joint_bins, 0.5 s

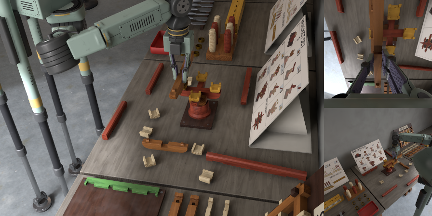R joints 55 107 -75 113 -68 97 -45, 647 36 206, -1 0 -100, 96 28 -1, 19. Torso joints 586. Base. Camera 1242 -910 939, -46 64 -61, 84 53 -8

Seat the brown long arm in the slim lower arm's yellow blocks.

101 125 111 111 117 120 133 0 128 128 128 128
